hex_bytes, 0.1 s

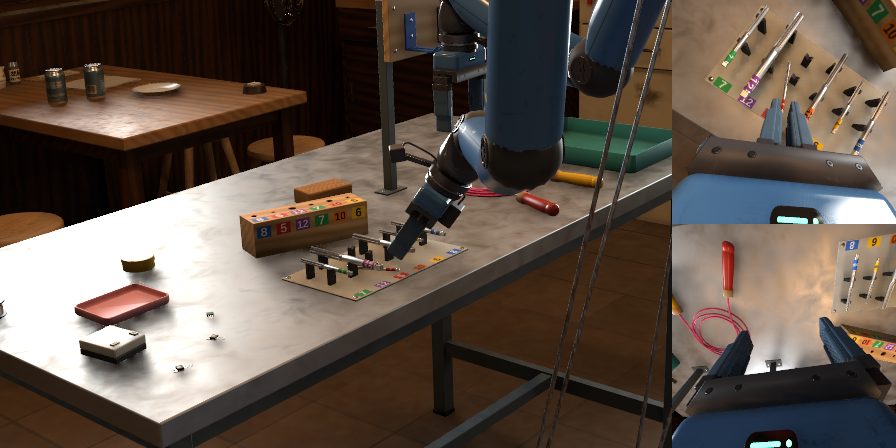R 195 443 1929, 0 100 0, -63 0 -78, 94. L 69 583 1667, -55 82 18, 32 0 95, 13. Camera 628, -2 31 95, 100 6 0

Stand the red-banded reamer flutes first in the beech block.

8008008008008008000007FE800875800800800DD1
